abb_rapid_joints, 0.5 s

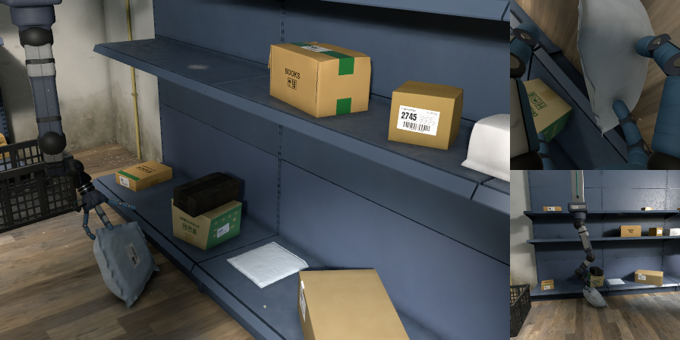R joints -78 -24 75 65 -66 -61, 141 -91 242, 26 -50 -82, 23 86 -45, 111, tips 0 -82 147, 66 0 147, 0 45 146, -115 0 128. Torso joints 12. Base. Camera -454 -1889 1217, 53 76 -38, 82 -57 1
MoveAbsJ [-77.8,-23.6,75.2,65.1,-66.4,-60.7], vmax, fine, tool0;
g_MoveTo 110.6;
Set_thumb [0.0,-81.9,147.1];
Set_index [66.5,0.1,146.9];
Set_middle [0.0,44.7,146.3];
Set_ring [-115.2,-0.1,128.5];
Set_torso [11.9];
Set_base [0.0,0.0,0.0];

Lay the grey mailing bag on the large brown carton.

MoveAbsJ [-50.3,-25.7,82.8,57.4,-55.3,-79.6], vmax, fine, tool0;
g_MoveTo 107.5;
Set_thumb [0.0,-79.8,147.2];
Set_index [64.3,0.0,147.1];
Set_middle [0.3,43.7,146.3];
Set_ring [-115.1,0.0,128.6];
